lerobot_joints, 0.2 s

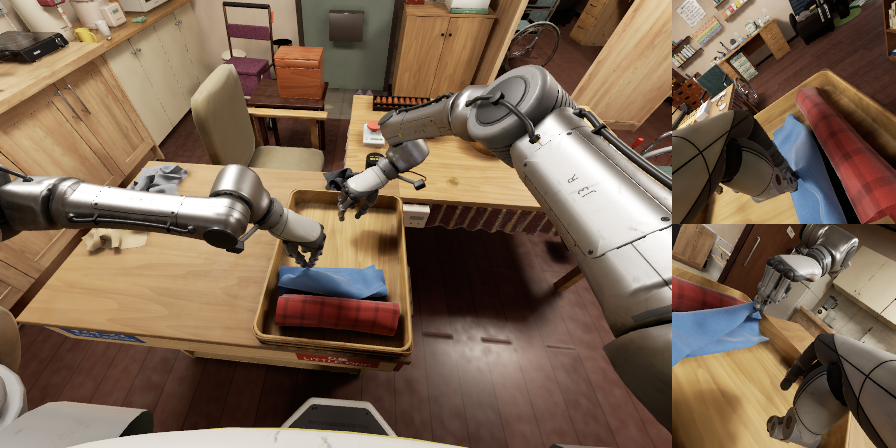R joints 93 18 -130 47 -161 -69 -120, 631 -1 62, -14 27 -95, -45 84 31, 21, tips 14 25 134, 16 77 135, 7 46 80, -11 43 71. L joints 59 62 -79 135 68 -43 -1, 452 92 100, -1 0 -100, -6 100 0, 0, tips 17 -42 135, 18 -57 136, 7 -48 68, -11 -46 60. Torso joints 744. Base. Camera 133 7 637, 63 4 -78, 7 -100 0
{"right_j1.pos": 92.6, "right_j2.pos": 18.3, "right_j3.pos": -129.9, "right_j4.pos": 47.4, "right_j5.pos": -161.0, "right_j6.pos": -69.2, "right_j7.pos": -120.4, "right_grip.pos": 20, "right_thumb_x.pos": 14.3, "right_thumb_y.pos": 24.6, "right_thumb_z.pos": 133.9, "right_index_x.pos": 16.2, "right_index_y.pos": 76.9, "right_index_z.pos": 135.1, "right_middle_x.pos": 7.1, "right_middle_y.pos": 46.4, "right_middle_z.pos": 79.6, "right_ring_x.pos": -10.7, "right_ring_y.pos": 43.4, "right_ring_z.pos": 71.1, "left_j1.pos": 58.9, "left_j2.pos": 62.2, "left_j3.pos": -78.7, "left_j4.pos": 134.9, "left_j5.pos": 68.4, "left_j6.pos": -42.8, "left_j7.pos": -0.7, "left_grip.pos": 0, "left_thumb_x.pos": 17.1, "left_thumb_y.pos": -42.4, "left_thumb_z.pos": 135.3, "left_index_x.pos": 17.9, "left_index_y.pos": -56.7, "left_index_z.pos": 136.0, "left_middle_x.pos": 6.9, "left_middle_y.pos": -48.2, "left_middle_z.pos": 68.0, "left_ring_x.pos": -10.8, "left_ring_y.pos": -46.3, "left_ring_z.pos": 59.9, "t1.pos": 744.4, "forward.pos": 0.0, "left.pos": 0.0, "turn_left.pos": 0.0}

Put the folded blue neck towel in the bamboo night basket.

{"right_j1.pos": 92.6, "right_j2.pos": 18.3, "right_j3.pos": -129.9, "right_j4.pos": 47.5, "right_j5.pos": -160.9, "right_j6.pos": -69.1, "right_j7.pos": -120.4, "right_grip.pos": 20, "right_thumb_x.pos": 14.3, "right_thumb_y.pos": 24.2, "right_thumb_z.pos": 134.2, "right_index_x.pos": 16.1, "right_index_y.pos": 77.2, "right_index_z.pos": 135.1, "right_middle_x.pos": 7.1, "right_middle_y.pos": 46.3, "right_middle_z.pos": 79.4, "right_ring_x.pos": -10.7, "right_ring_y.pos": 43.4, "right_ring_z.pos": 71.2, "left_j1.pos": 58.5, "left_j2.pos": 62.3, "left_j3.pos": -78.7, "left_j4.pos": 135.8, "left_j5.pos": 67.1, "left_j6.pos": -43.0, "left_j7.pos": 0.0, "left_grip.pos": 0, "left_thumb_x.pos": 22.1, "left_thumb_y.pos": -83.4, "left_thumb_z.pos": 113.3, "left_index_x.pos": 25.8, "left_index_y.pos": -18.1, "left_index_z.pos": 113.1, "left_middle_x.pos": 6.9, "left_middle_y.pos": -48.0, "left_middle_z.pos": 68.0, "left_ring_x.pos": -10.8, "left_ring_y.pos": -46.3, "left_ring_z.pos": 59.8, "t1.pos": 744.4, "forward.pos": 0.0, "left.pos": 0.2, "turn_left.pos": 0.0}
